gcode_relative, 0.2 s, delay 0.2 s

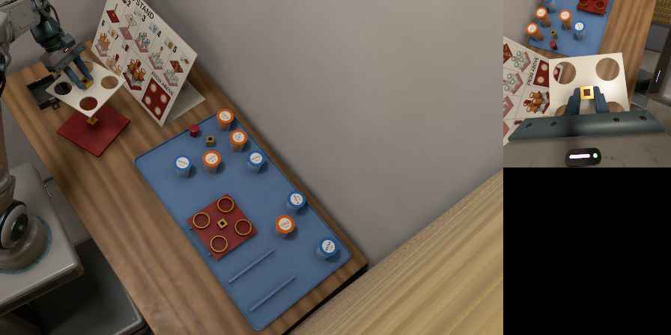R 390 304 266, 24 -45 -86, -89 -47 0, 24. Base. Camera 262 -564 1330, 33 34 -88, 84 -52 12

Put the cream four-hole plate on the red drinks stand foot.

G91 G1 X-0.2 Y2.2 Z-11.8 A0.0 B0.0 C0.0 S0.0
